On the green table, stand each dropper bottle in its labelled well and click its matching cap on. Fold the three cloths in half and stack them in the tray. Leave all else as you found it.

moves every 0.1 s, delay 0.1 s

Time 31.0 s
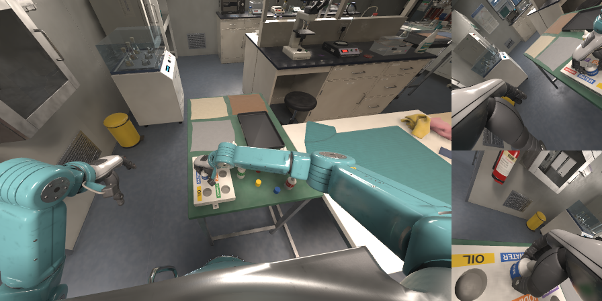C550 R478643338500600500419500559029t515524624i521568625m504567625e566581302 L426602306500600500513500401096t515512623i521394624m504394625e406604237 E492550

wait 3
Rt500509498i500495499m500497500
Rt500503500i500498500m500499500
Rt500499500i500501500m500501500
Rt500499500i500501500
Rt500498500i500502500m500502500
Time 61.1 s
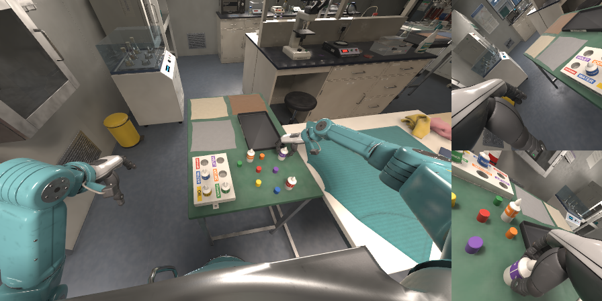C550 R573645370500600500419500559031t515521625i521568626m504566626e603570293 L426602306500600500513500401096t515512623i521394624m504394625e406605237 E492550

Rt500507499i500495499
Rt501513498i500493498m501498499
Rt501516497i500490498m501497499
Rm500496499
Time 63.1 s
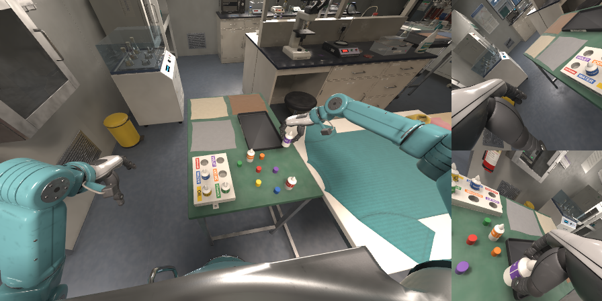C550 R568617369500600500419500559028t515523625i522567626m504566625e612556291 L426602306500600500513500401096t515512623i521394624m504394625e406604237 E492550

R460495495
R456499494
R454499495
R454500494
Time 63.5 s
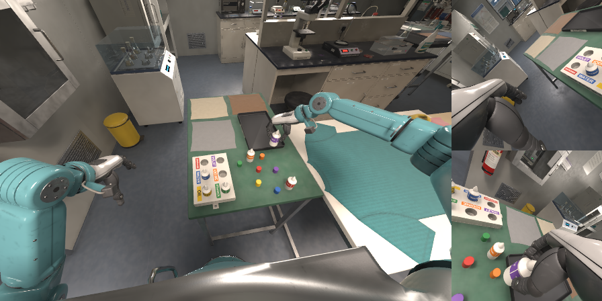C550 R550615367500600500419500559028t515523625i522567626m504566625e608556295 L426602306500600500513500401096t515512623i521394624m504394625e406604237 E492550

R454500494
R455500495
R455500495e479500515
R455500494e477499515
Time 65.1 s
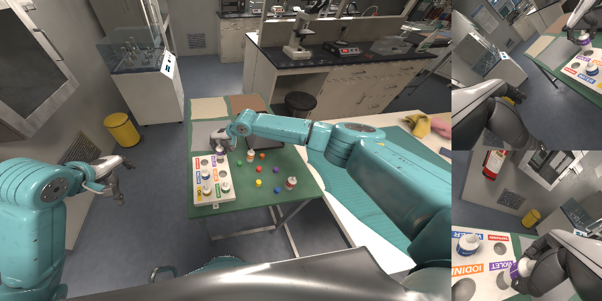C550 R494631360500600499419500559028t516523624i522567626m504566625e573567309 L426602306500600500513500401096t515512623i521394624m504394625e406604237 E492550

R500511500t502513497i499491498
R501505500t501510498i499492498m500497499
hold
R500500500
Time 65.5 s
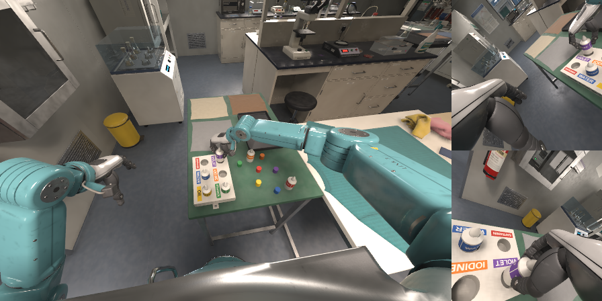C550 R494635360500600500419500559029t517523624i521567626m504566625e572568308 L426602306500600500513500401096t515512623i521394624m504394625e406604237 E492550

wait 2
R500501500
R500502501
R500504501500499499500
R500505501
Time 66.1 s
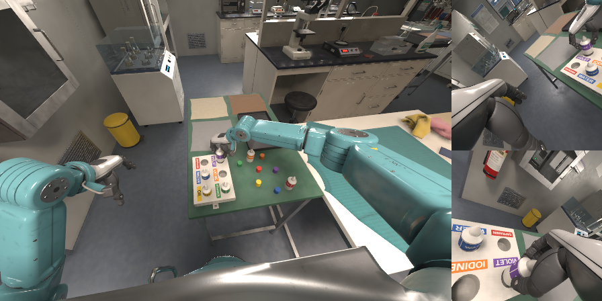C550 R494636361500600500419500559029t517523624i521567626m504566625e572568308 L426602306500600500513500401096t515512623i521394624m504394625e406604237 E492550

R500506501
R500506501
R500505500
R501506500
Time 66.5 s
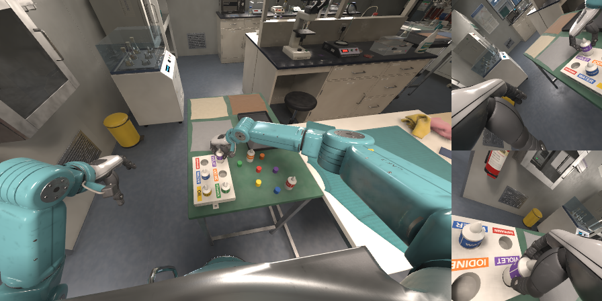C550 R494638361500600500419501558029t517523624i521567626m504566625e571570308 L426602306500600500513500401096t515512623i521394624m504394625e406604237 E492550

R501506500
R500506500t500511498
R500505500
R500506500
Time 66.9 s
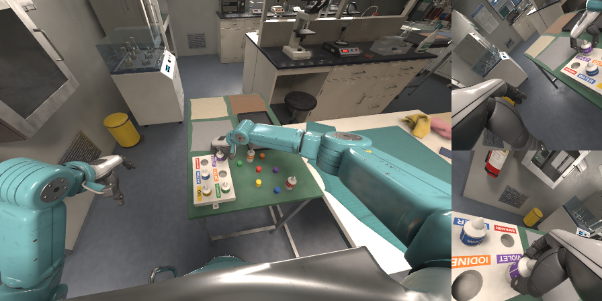C550 R494641361501600500419501558029t516523624i521567626m504566625e570571308 L426602306500600500513500401096t515512623i521394624m504394625e406604237 E492550

R500506500
R500506500
R500505500
R500505500
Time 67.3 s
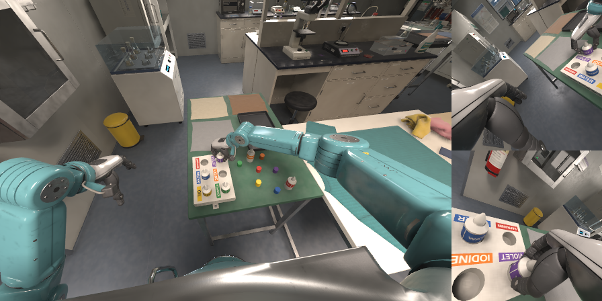C550 R494643361501600500419501558029t516523624i521567626m504566625e569572307 L426602306500600500513500401096t515512623i521394624m504394625e406604237 E492550

R500504500
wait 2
Rt500506499i500496499m500499500
Rt501500500i500499500m500499500
Rt500499500i500501500m500501500
Rt500499500i500502500m500502500
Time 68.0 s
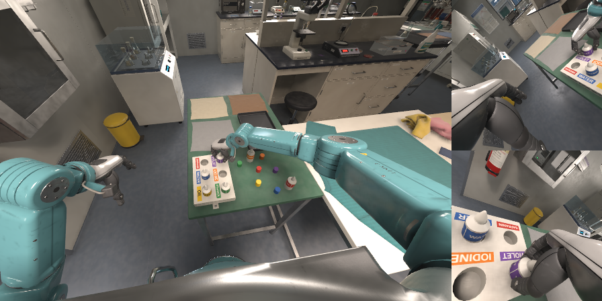C550 R494644361501600500419501558031t516521625i521568626m504566626e569572307 L426602306500600500513500401096t515512623i521394624m504394625e406604237 E492550

Rt500498500i500502500m500503500
Rt500497500i500503500m500503500
Rt500492500i500509500m500510500
Rt499490500i500513500m500514500
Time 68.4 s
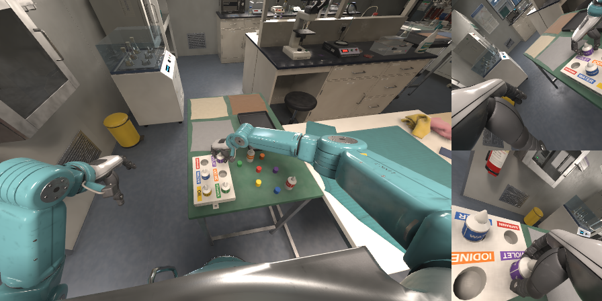C550 R494644361501600500419501558039t516518625i521572626m504571626e569572307 L426602306500600500513500401096t515512623i521394624m504394625e406604237 E492550

Rt499493500
Rt499497500
Ri500501500
hold
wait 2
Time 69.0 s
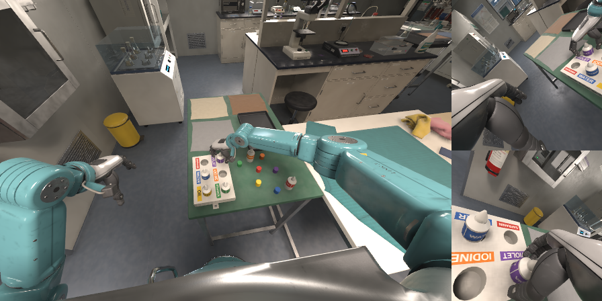C550 R494644361501600500419501558057t515511625i522582626m504583626e569572307 L426602306500600500513500401096t515512623i521394624m504394625e406604237 E492550

R500496500t500499500i500501500m500501500
R500492500
R500484500
R500477500e509486504
R500468500500501501500
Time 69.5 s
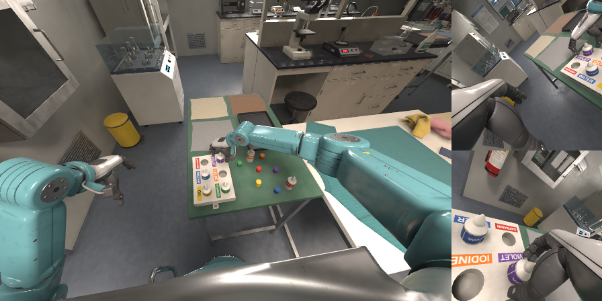C550 R494639361500600500419500558058t515510625i522583626m504583626e571569308 L426602306500600500513500401096t515512623i521394624m504394625e406604237 E492550

R502463499
R506466497
R513473494
R523484490500500500500
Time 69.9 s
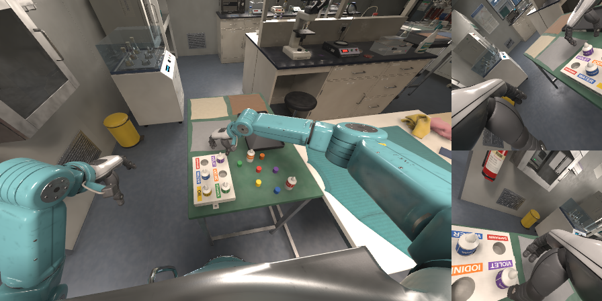C550 R496625360500600500419500559058t515510625i522583626m504583626e578563309 L426602306500600500513500401096t515512623i521394624m504394625e406604237 E492550

R532492487
R537498485
R538499485e537494486
R538500484e536493484
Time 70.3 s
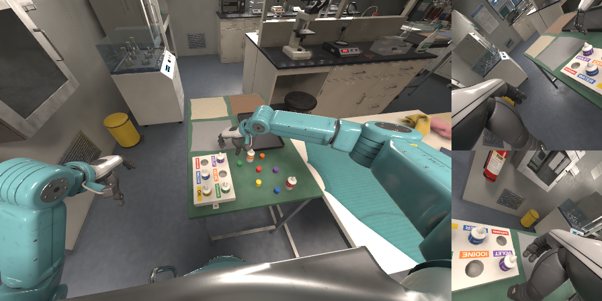C550 R509622355500600501419499559058t515510625i522583626m504583626e593561304 L426602306500600500513500401096t515512623i521394624m504394625e406605237 E492550

R538501484e534493482
R538501483
R538501484
R538500484
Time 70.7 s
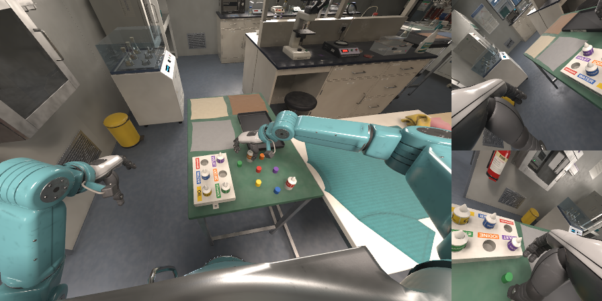C550 R525622348500600501419499559058t515510625i522583626m504583626e607559295 L426602306500600500513500401096t515512623i521394624m504394625e406604237 E492550

R538500484
R538500484
R539501484
R538500484
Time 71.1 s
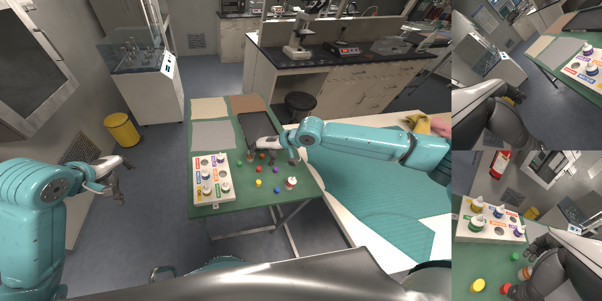C550 R541622341500600501419499559058t515510625i522583626m504583626e618555284 L426602306500600500513500401096t515512623i521394624m504394625e406604237 E492550

R538501484
R538500484
R538500485
R537502485
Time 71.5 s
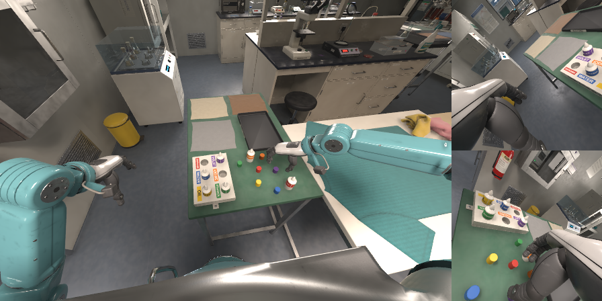C550 R557622334500600501419499559058t515510625i522583626m504583626e627550272 L426602306500600500513500401096t515512623i521394624m504394625e406604237 E492550

R534505486
R527513489
R518523493
R509532496
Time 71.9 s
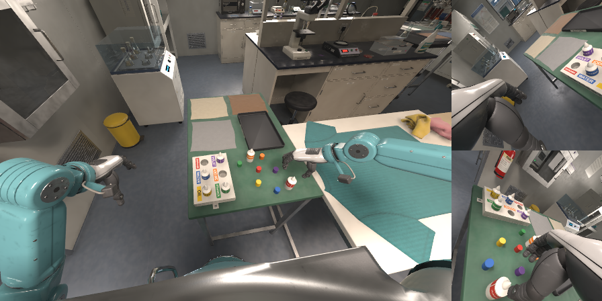C550 R570626329500600501419499559058t515510625i522583626m504583626e630547265 L426602306500600500513500401096t515512623i521394624m504394625e406604237 E492550

R503536499
R500535500
R500529500
R500520500e495506508
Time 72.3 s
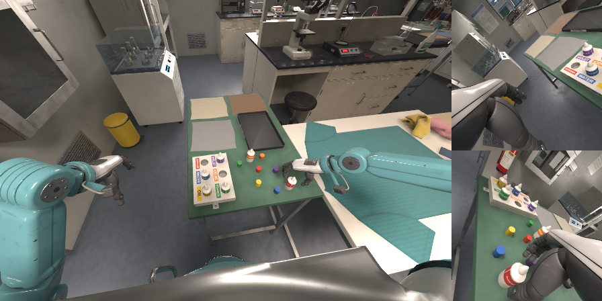C550 R571640328500600500419500559058t515510625i522583626m504583626e628553268 L426602306500600500513500401096t515512623i521394624m504394625e406604237 E492550

R500512500
R500505501
hold
hold
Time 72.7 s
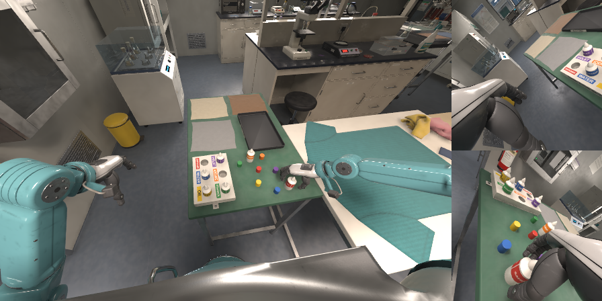C550 R571645328500600500419500559058t515510625i522583626m504583626e627554270 L426602306500600500513500401096t515512623i521394624m504394625e406605236 E492550

hold
Rt500505500i500496500m500495500
hold
Ri500496500m500495500
Rt500504500i500494500m500494500
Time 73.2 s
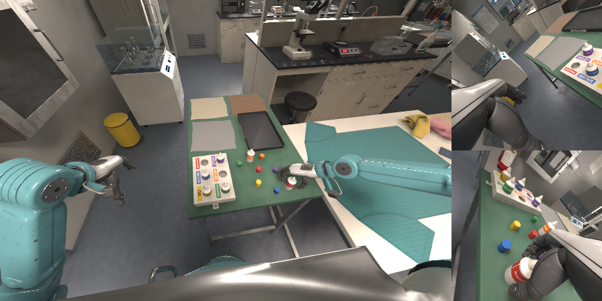C550 R571645328500600500419500559050t515514625i521579626m504579626e627554270 L426602306500600500513500401096t515512623i521394624m504394625e406605237 E492550

Rt500504500m500494500
Rt500504500i500494500m500494500
Rt500504500i500493500m500494500
Rt500504500i500493500m500494500
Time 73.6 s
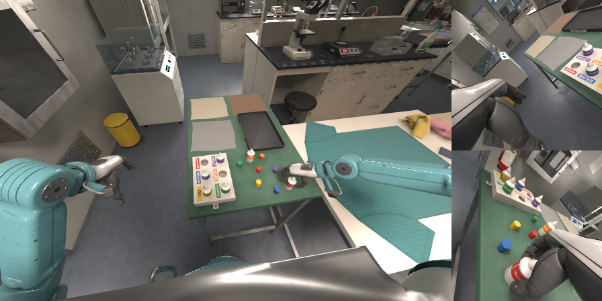C550 R571645328500600500419500559038t515519625i521572626m504572626e627554270 L426602306500600500513500401096t515512623i521394624m504394625e406605237 E492550

Rt500505500i500493500m500494500
Rt500505500i500493500m500494500
Rt500501500i500497500m500497500
Rt500506499i499496499m500498499
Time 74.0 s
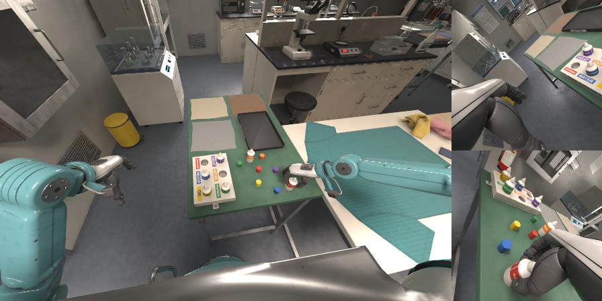C550 R571645328500600500419500559031t515521625i522566626m504566626e627554270 L426602306500600500513500401096t515512623i521394624m504394625e406605237 E492550

Rt501512497i499493497m500498498
Rt501516496i499491497m500496498
Rt501514497
Rt501514497i500489497m501495498
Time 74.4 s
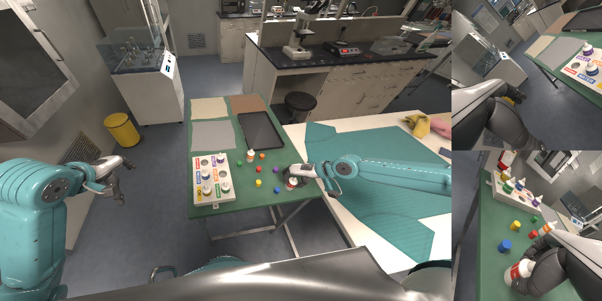C550 R571645328500600500419500559028t515523624i521566626m504567625e627554270 L426602306500600500513500401096t515512623i521394624m504394625e406605237 E492550

hold
hold
R500496500
R500491500
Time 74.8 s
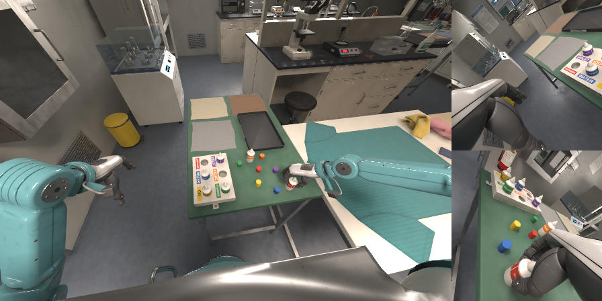C550 R571645328500600500419500559028t515523624i522566626m504566625e627554270 L426602306500600500513500401096t515512623i521394624m504394625e406605236 E492550

R500483500
R500476500
R500467500
R499461500
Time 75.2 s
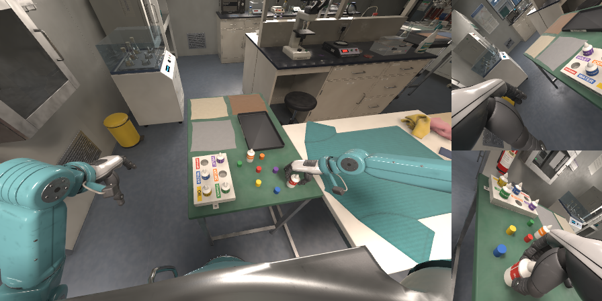C550 R571635328500600500419500559028t515523624i522566626m504566625e629550267 L426602306500600500513500401096t515512623i521394624m504394625e406605236 E492550

R498458501
R495460502
R486468504
R476478507
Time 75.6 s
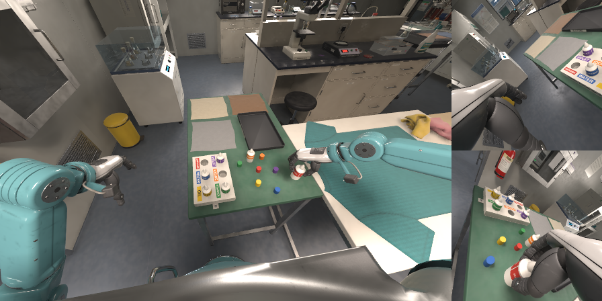C550 R569619329500600501419500559028t515523624i522566626m504566625e631545264 L426602306500600500513500401096t515512623i521394624m504394625e406605237 E492550

R466489510
R460496512
R457499513
R456500513500500500500e479511535
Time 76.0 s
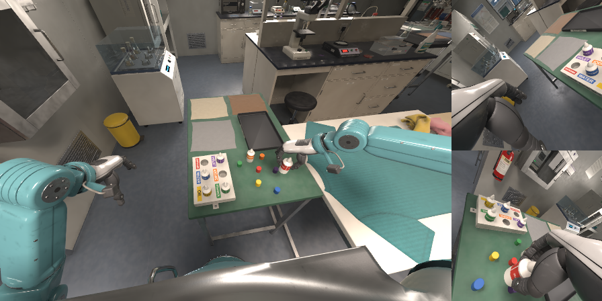C550 R553616334500600500419500559028t515523624i522566626m504566625e626550275 L426602306500600500513500401096t515512623i521394624m504394625e406605237 E492550

R455500513
R456500513
R456500513
R456500512
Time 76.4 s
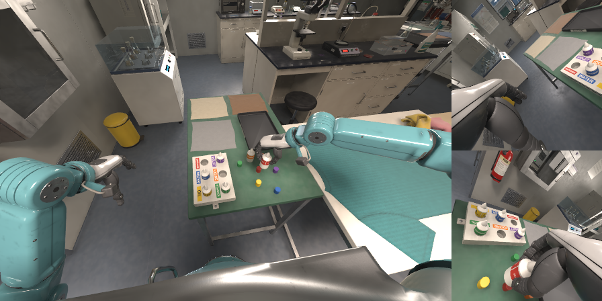C550 R534616339500600500419500559028t515523624i522566626m504566625e615554289 L426602306500600500513500401096t515512623i521394624m504394625e406604237 E492550

R456499513
R456499513
R456500513
R456500513t502514497m500495499
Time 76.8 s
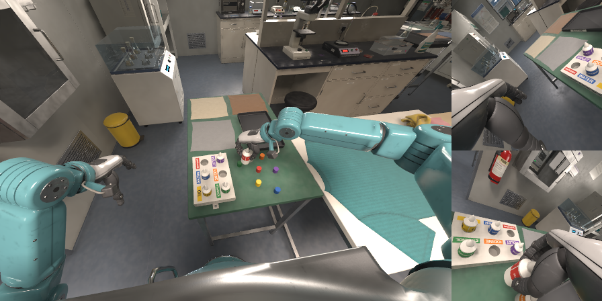C550 R516616345500600499419500559028t515523624i522566626m504566625e601558300 L426602306500600500513500401096t515512623i521394624m504394625e406604237 E492550

R456500513e461503521
R456500512
R456500512
R456499513
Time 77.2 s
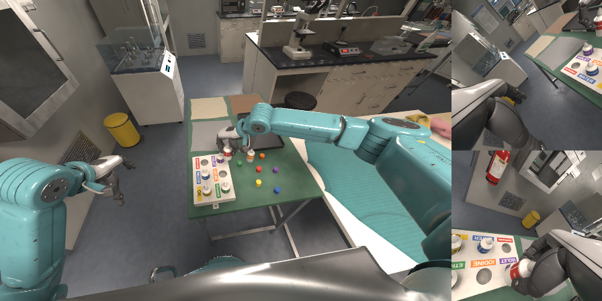C550 R498616350500600499419500559028t516523624i522566626m504566625e584560308 L426602306500600500513500401096t515512623i521394624m504394625e406604237 E492550

R456499513
R457501512
R463507511
R470514509
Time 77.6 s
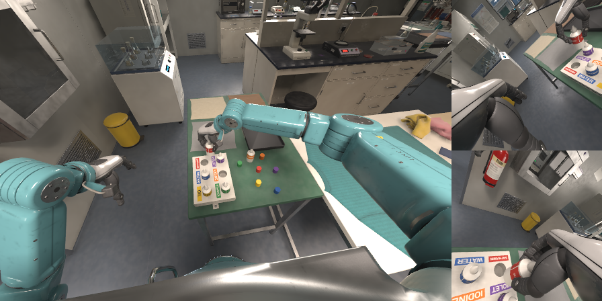C550 R480617356500600499419500559028t516523624i522566626m504566625e566561312 L426602306500600500513500401096t515512623i521394624m504394625e406604237 E492550

R481524505
R490532503e483512496
R497533501
R499527500
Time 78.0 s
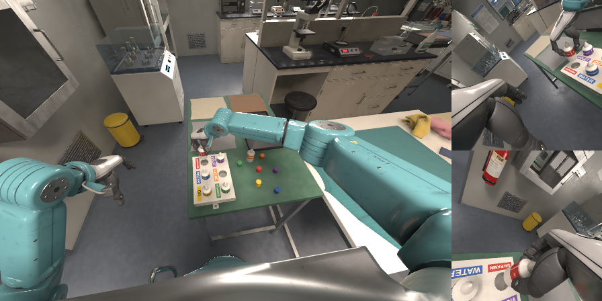C550 R475629357500600500419500559028t516523624i522566626m504566625e557566310 L426602306500600500513500401096t515512623i521394624m504394625e406604237 E492550

R500519500
R500512500
hold
hold
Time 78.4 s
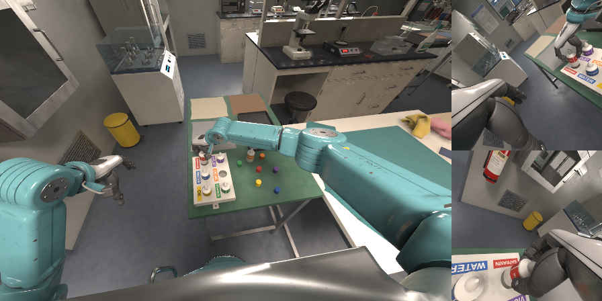C550 R475634357500600500419500559028t516523624i522566626m504566625e556569309 L426602306500600500513500401096t515512623i521394624m504394625e406604237 E492550

hold
R500500501
R500502501
R500504501
R501505501
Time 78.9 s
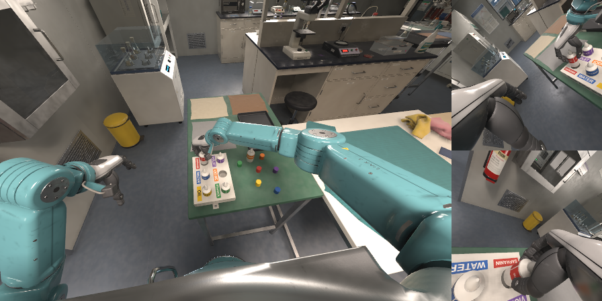C550 R475635357500600500419500559028t516523624i522566626m504566625e555569309 L426602306500600500513500401096t515512623i521394624m504394625e406604237 E492550

R501505501
R500505500
R500506500
R500506500
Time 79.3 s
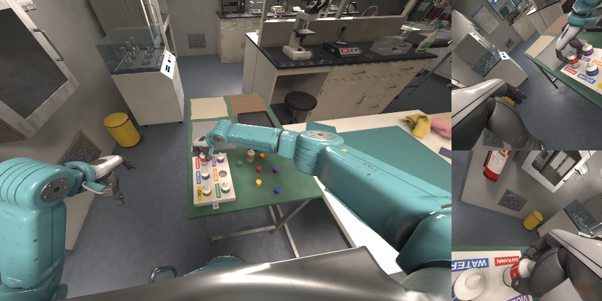C550 R475638358500600500419500559028t516523624i522566626m504566625e555570308 L426602306500600500513500401096t515512623i521394624m504394625e406604237 E492550

R500506500
R500505500
R500506500
R500506500
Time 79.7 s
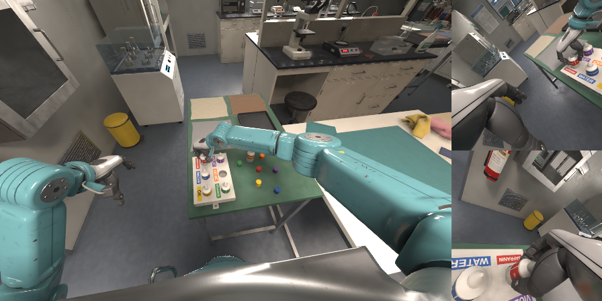C550 R475640358500600500419500559028t516523624i522566626m504566625e554572308 L426602306500600500513500401096t515512623i521394624m504394625e406604237 E492550

R500506500
R500505500
R500505500
R500505500
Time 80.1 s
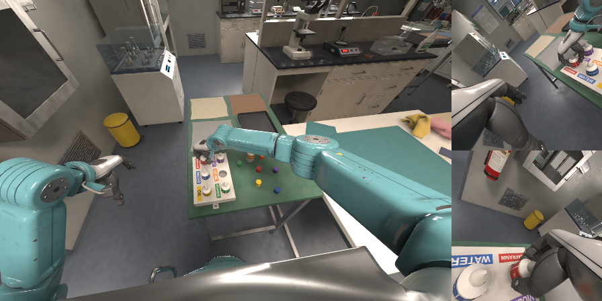C550 R475642358500600500419500559028t516523624i522566626m504566625e553573307 L426602306500600500513500401096t515512623i521394624m504394625e406604237 E492550

R500505500
hold
R500501500
hold
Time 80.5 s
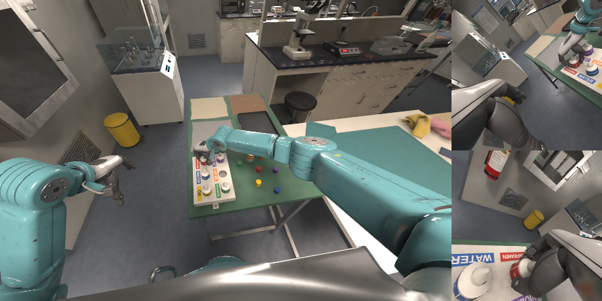C550 R475644358500600500419500559028t516523624i522566626m504566625e553573307 L426602306500600500513500401096t515512623i521394624m504394625e406604237 E492550

hold
Rt501507499i499495499m500497499
Rt500499500i500499500m500499500
R500501500i500501500m500501500
Rt500499500i500502500m500502500
Rt500498500i500502500m500503500
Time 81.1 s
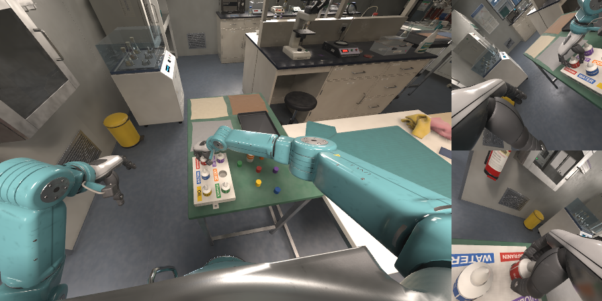C550 R475644358500600500419500559032t516521624i522567626m504568626e552573307 L426602306500600500513500401096t515512623i521394624m504394625e406604237 E492550

Rt500497500i500503500m500503500
Rt500492500i500511500m500510500
Rt500489500i500514500m500513500
Rt500493500
Rt500497500
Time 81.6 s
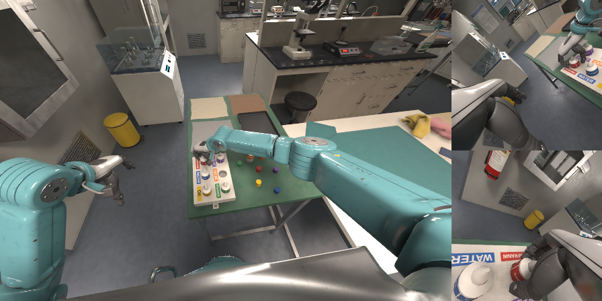C550 R475644358500600500419500559052t515512625i522580626m504579626e552573307 L426602306500600500513500401096t515512623i521394624m504394625e406604237 E492550

Ri499501500
hold
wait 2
R500496500t500499500i500501500m500501500
R500492500
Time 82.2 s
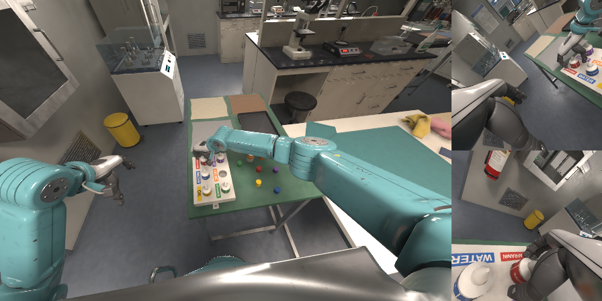C550 R475643358500600500419500559057t515511625i521582626m504582626e553573307 L426602306500600500513500401096t515512623i521394624m504394625e406604237 E492550

R500484500
R500476499
R500468500e510483509
R501464500
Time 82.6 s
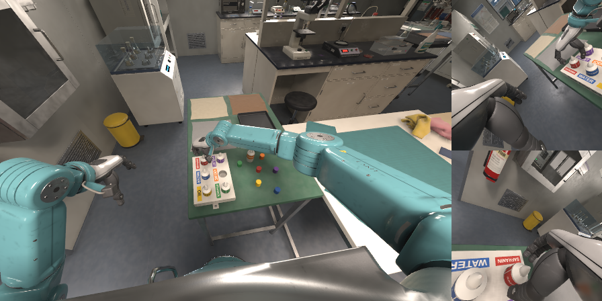C550 R475634358500600500419500559058t515510625i521583626m504583626e556569309 L426602306500600500513500401096t515512623i521394624m504394625e406604237 E492550

R507466501
R515473503500499500500
R525484504
R534492506
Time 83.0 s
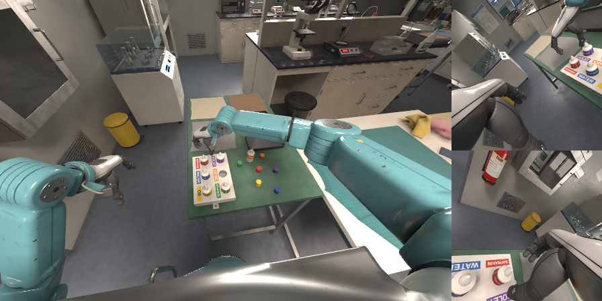C550 R481623358500600501419500558058t515510625i521583626m504583626e564563311 L426602306500600500513500401096t515512623i521394624m504394625e406604237 E492550

R539498507
R540500507
R541501507e531495495
R541500507
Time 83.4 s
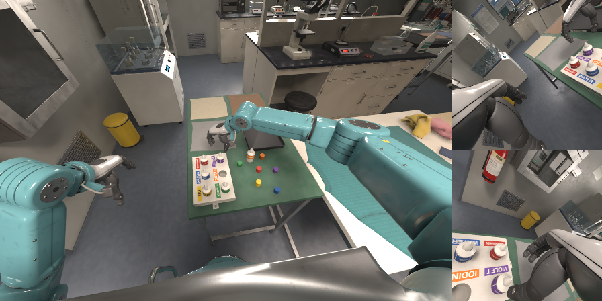C550 R497622361500600500419500558058t515510625i521583626m504583626e578562309 L426602306500600500513500401096t515512623i521394624m504394625e406604237 E492550

R541500507
R541500507
R541500507
R540500507
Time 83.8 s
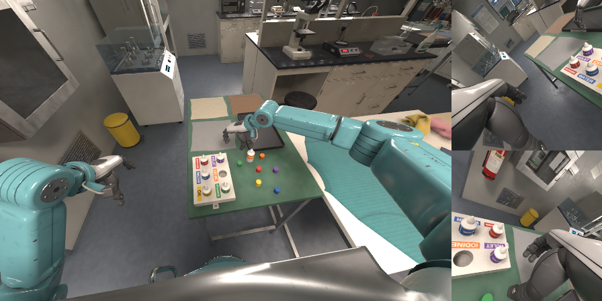C550 R514622364500600500419499558058t515510625i521583626m504583626e589561306 L426602306500600500513500401096t515512623i521394624m504394625e406604237 E492550

R539502507
R537505507
R529513505
R519522503e504505496
